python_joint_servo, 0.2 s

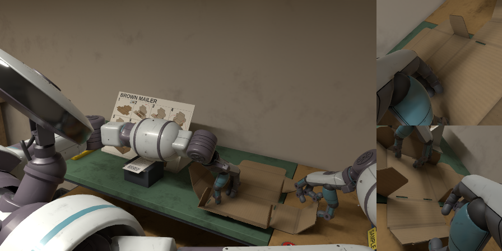R joints -38 117 68 81 137 -58 -61, 807 -387 901, 4 13 -99, 42 90 13, 32, tips 25 22 136, 24 95 139, 8 54 93. L joints 121 23 -85 106 51 -84 74, 752 -109 863, 1 0 -100, -99 16 -1, 48, tips 17 -22 152, 29 -89 154, 6 -93 154. Torso joints 280. Base. Camera -107 -527 1470, 77 53 -34, 58 -82 3
right.servo_j([-0.658, 2.046, 1.193, 1.422, 2.394, -1.013, -1.067])
right.gripper.move(0.032)
right.move_thumb(0.025, 0.022, 0.136)
right.move_index(0.024, 0.095, 0.139)
right.move_middle(0.008, 0.054, 0.093)
left.servo_j([2.109, 0.400, -1.475, 1.851, 0.885, -1.457, 1.291])
left.gripper.move(0.048)
left.move_thumb(0.017, -0.022, 0.152)
left.move_index(0.029, -0.089, 0.154)
left.move_middle(0.006, -0.093, 0.154)
torso.move(0.280)
base.move(0.000, 0.000, 0.000)

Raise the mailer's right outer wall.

right.servo_j([-0.652, 2.054, 1.190, 1.446, 2.393, -0.985, -1.032])
right.gripper.move(0.028)
right.move_thumb(0.031, 0.026, 0.135)
right.move_index(0.023, 0.094, 0.139)
left.servo_j([2.094, 0.395, -1.492, 1.843, 0.865, -1.447, 1.296])
left.move_thumb(0.022, -0.024, 0.153)
left.move_index(0.030, -0.092, 0.155)
left.move_middle(0.006, -0.092, 0.155)
torso.move(0.279)
